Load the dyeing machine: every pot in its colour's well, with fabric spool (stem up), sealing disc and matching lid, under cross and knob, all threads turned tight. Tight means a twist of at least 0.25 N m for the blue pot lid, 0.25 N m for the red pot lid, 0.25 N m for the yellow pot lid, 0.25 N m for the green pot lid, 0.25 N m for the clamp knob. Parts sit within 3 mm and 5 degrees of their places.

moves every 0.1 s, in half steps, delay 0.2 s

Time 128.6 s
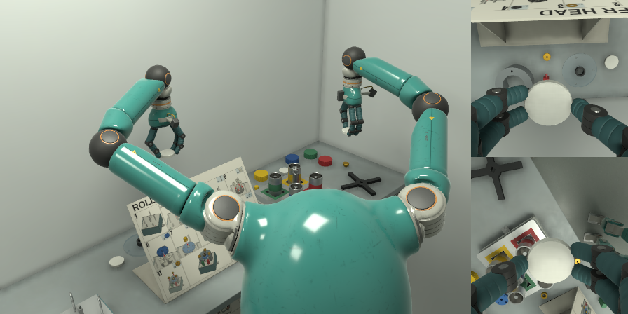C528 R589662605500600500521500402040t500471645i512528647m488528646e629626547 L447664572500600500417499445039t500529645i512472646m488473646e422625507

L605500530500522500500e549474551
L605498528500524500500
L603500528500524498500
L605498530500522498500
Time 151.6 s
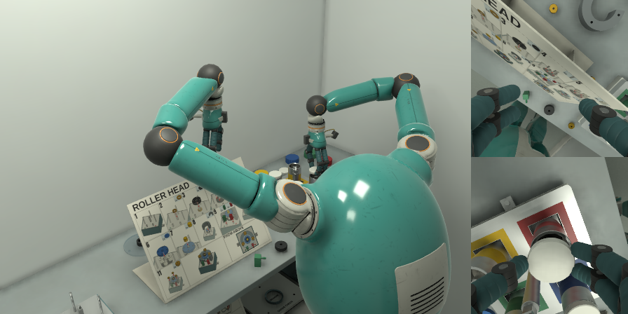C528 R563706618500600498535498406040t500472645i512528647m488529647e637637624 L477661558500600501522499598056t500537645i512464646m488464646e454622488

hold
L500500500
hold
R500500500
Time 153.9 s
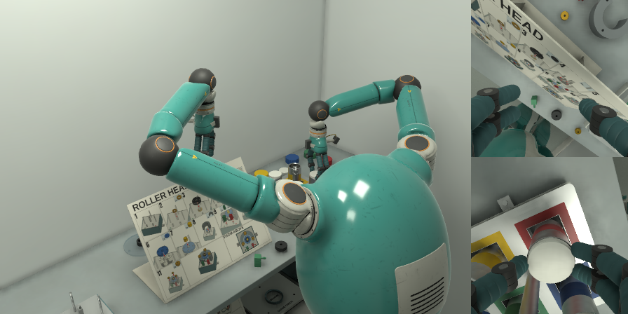C528 R564710618497600499536500407041t500471645i512529647m488529646e638639624 L474662555499600500521501598056t500537645i512464646m488464646e453623485

R502480501t500497500i500504500m500504500
R507460504502494501500t500501500i500501500m500500499
R536448510502470501500t500492500i500508500m500508500
R568448516500444500500m500507500
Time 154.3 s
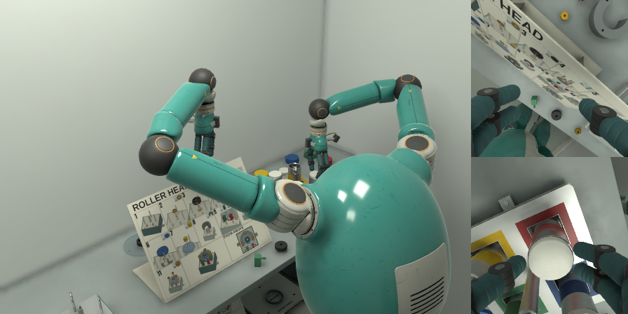C528 R565706619497600500538501407047t500468645i512532647m488532647e640637623 L474662555499600500521501598056t500537645i512464646m488464646e453623485

R585450522500430500500
R585454522498430499500t500496500e578490466
R565464516499444497500
R542476512501462498500
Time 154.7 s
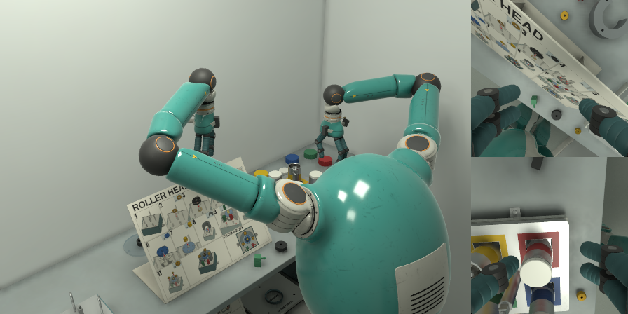C528 R582695623498600500575501434060t500461645i512538647m488539647e656635617 L474662555499600500521501598056t500537645i512464646m488464646e453623485

R520490505501480498500
hold
hold
hold
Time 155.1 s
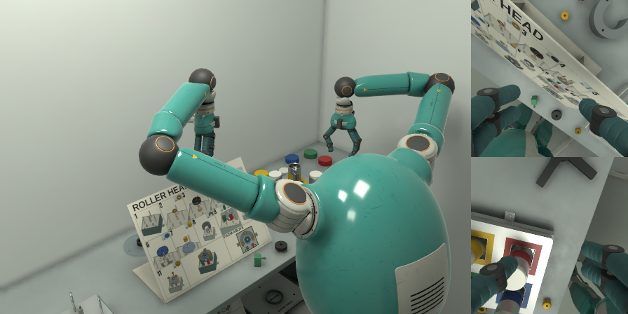C528 R587692624500600500586501449062t500460645i512539647m488539647e661634614 L474662555499600500521501598056t500537645i512464646m488464646e453623485

B500499503
B499496513
B498491528
B497486543
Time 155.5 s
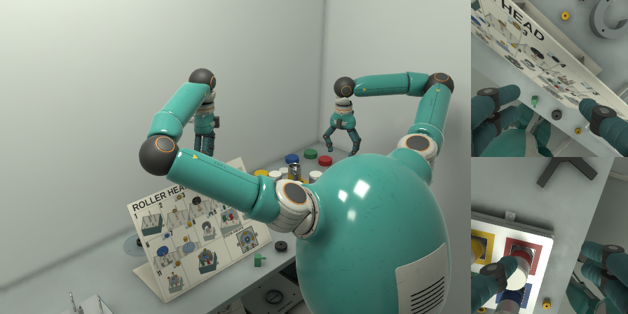C528 R586692624500600500586500450062t500460645i512539647m488539647e660634616 L474662553499600500520501598056t500537645i512464646m488464646e454623483

B496482554
B496478563
B496476570
B496476573
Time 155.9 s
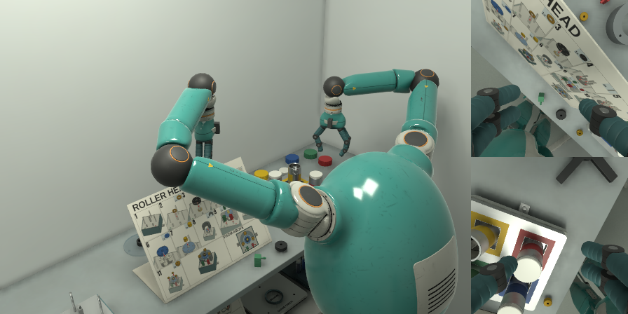C528 R575692627500600500593500464062t500460645i512539647m488539647e650634630 L475662539499600500504500600056t500537645i512464646m488464646e467623467

B496477572
B496477568
B496479561
B497483553
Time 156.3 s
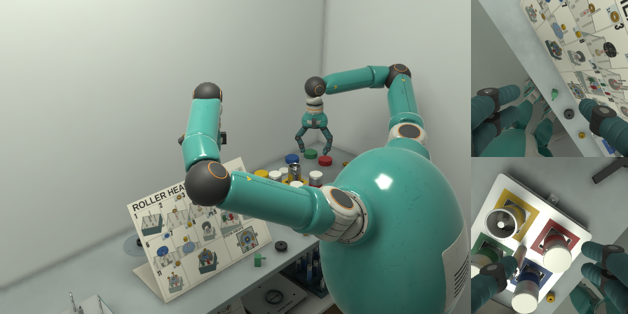C528 R559692627500600500599500485062t500460645i512539647m488539647e631634646 L481662520500600500482500598056t500537645i512464646m488464646e488623448

B498487541
B498491527
B499496513
hold
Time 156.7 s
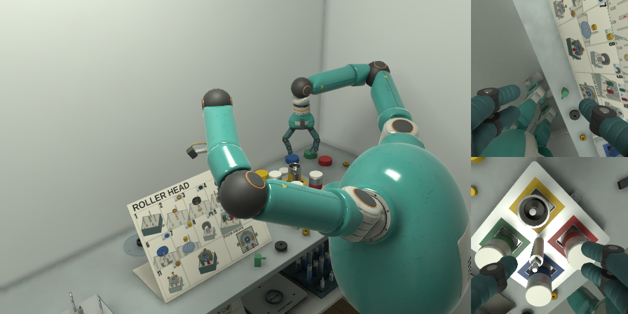C528 R550692626500600500600500498062t500460645i512539647m488539647e619634654 L486662510500600499470500595056t500537645i512464646m488464646e502623439

hold
hold
hold
hold
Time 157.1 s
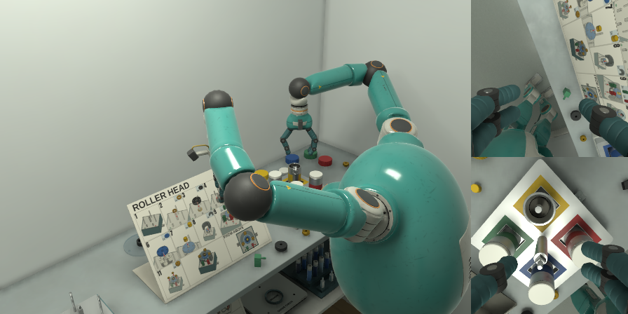C528 R549692626500600500600500498062t500460645i512539647m488539647e618634654 L486662509500600499469501595056t500537645i512464646m488464646e503623439

R498508517
R496518539500502500500
R491528564500504500500
R489536581500506500500
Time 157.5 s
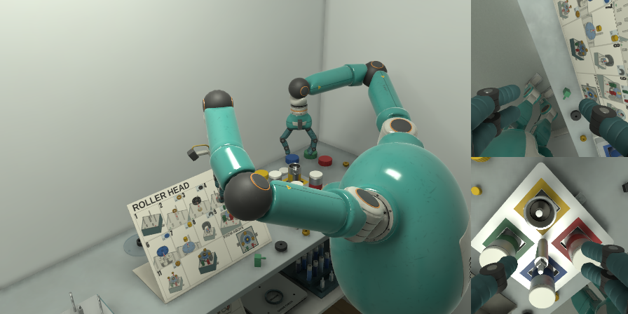C528 R549694630500600500600500498062t500460645i512539647m488539647e619635655 L486662509500600499469501595056t500537645i512464646m488464646e503623439

R489542588500506500500
R488542591500506500500
R489542590500506500500
R489542588501504502500
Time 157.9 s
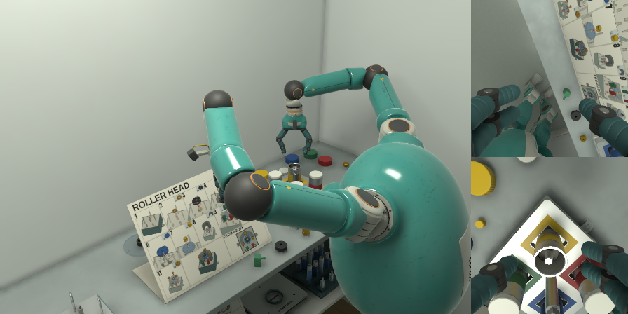C528 R546702649500600500600500493062t500460645i512539647m488539647e620640656 L486662509500600499469501595056t500537645i512464646m488464646e503623439

R489544588501504502500
R489544588503506501500e477516503
R488548586503506501500e472520504
R489552581501506502500e468524504
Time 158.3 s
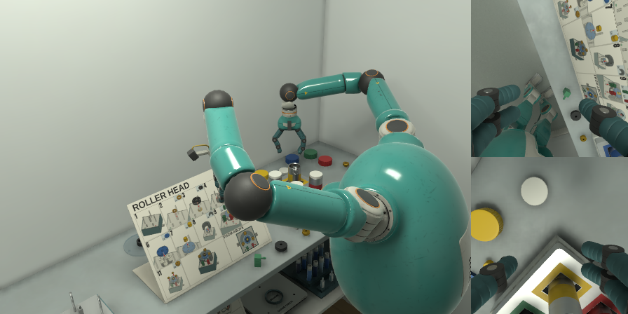C528 R544712668500600499599500489062t500460645i512539647m488539647e617644657 L486662509500600499469501595056t500537645i512464646m488464646e503623439

R495568557500506500500
R496576534
R499572514503502501500
R499552503
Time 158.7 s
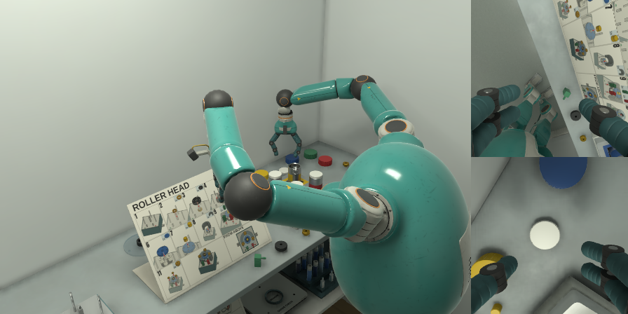C528 R542726681500600499599500486062t500460645i512539647m488539647e611651658 L486662509500600499469501595056t500537645i512464646m488464646e503623439

R501528497
hold
hold
hold
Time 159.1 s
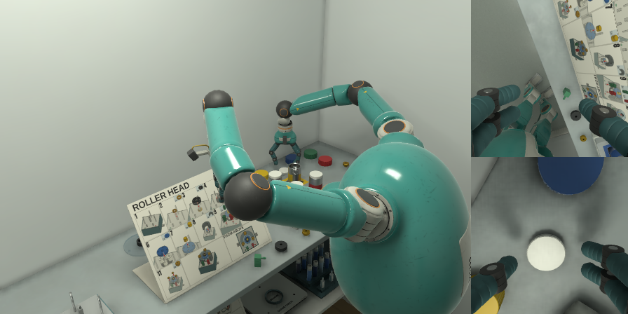C528 R542733682500600500599500485062t500460645i512539647m488539647e610654658 L486662509500600499469501595056t500537645i512464646m488464646e503623439

hold
R494516497
R490532494499502498500t500504500i500496500m500496500
R493540495t500512500i500488500m500488500
R496534497m500488500
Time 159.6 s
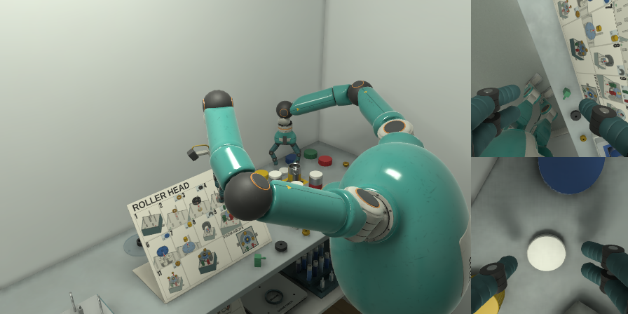C528 R541735681500600500599500485062t500460645i512539647m488539647e608656658 L486662509500600499469501595056t500537645i512464646m488464646e503623439

R500520500t500504500i500497500m500497500
Rt500512498i500491498m500491498
R502506499500500500500t500519495i500486496m500486496
Rt500522494i500483496m500483496
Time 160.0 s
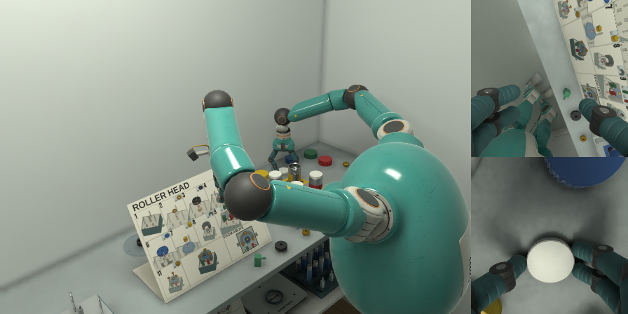C528 R540740681500600500599500485043t500469645i512530647m488530647e607658658 L486662509500600499469500595056t500537645i512464646m488464646e503623439

hold
R504504500t500517495i500486497m500487497
Rt500516495i500488497m500488497
Rt500514497i500490498m500490498
R503500501t500513497i500491498m500491498
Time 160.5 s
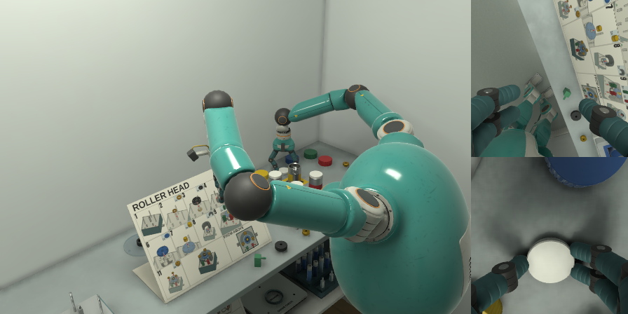C528 R540740681499600500599501484039t500472645i512527646m488527646e607657658 L486662509500600499469501595056t500537645i512464646m488464646e503623439

R503484501t500512497
R502460499t500512497i500491498m500492498
R501432488500494500500t500511497i500492498
R502418474499488498500
R503412460499482498500
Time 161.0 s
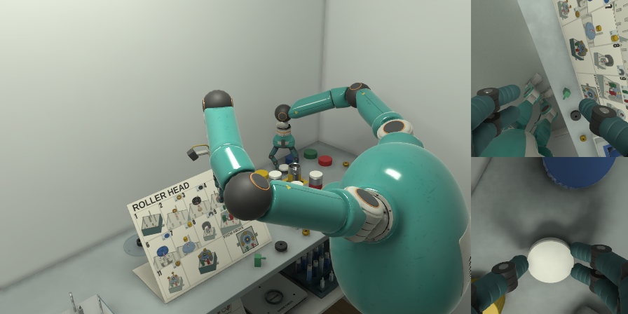C528 R541732680500600500599500486039t500472645i512527646m488528646e609654658 L486662509500600499469501595056t500537645i512464646m488464646e503623439

R505414447499478498500
R508418439499474498500e524458494
R509424432497472499500
R511440419497472499500
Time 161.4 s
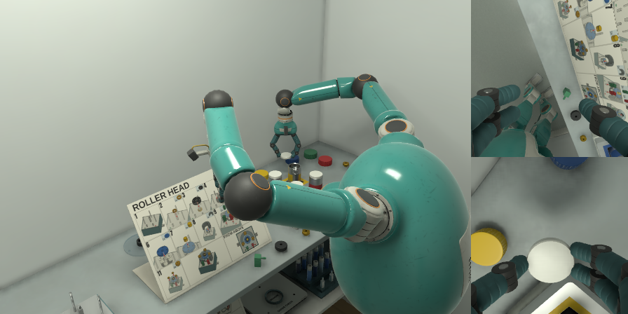C528 R542714669500600500600500502039t500472645i512527646m488528646e615645657 L486662509500600499469501595056t500537645i512464646m488464646e503623439

R510456408499470498500
R511478403499470498500
R512496405497472499500
R510506426497480499500
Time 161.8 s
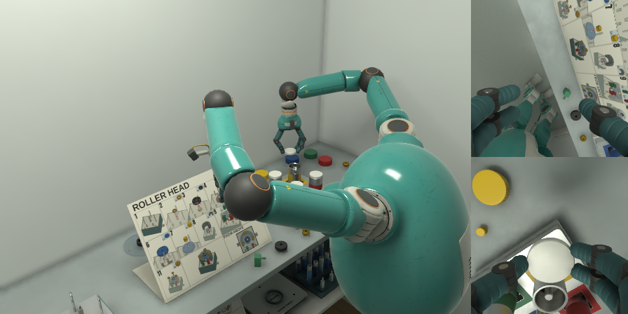C528 R545704650501600501597499524039t500472645i512527646m488528646e618641656 L486662509500600499469501595056t500537645i512464646m488464646e503623439

R506508451497488499500
R503506476
R501504493499498498500
hold
